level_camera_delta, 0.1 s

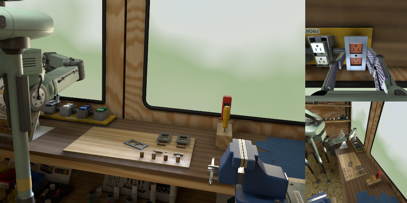R -572 433 1667, 0 100 0, -97 0 24, 57. Base. Camera 529, 1 24 97, 100 -4 0

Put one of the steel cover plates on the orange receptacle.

R500506500500500500491 B500500500
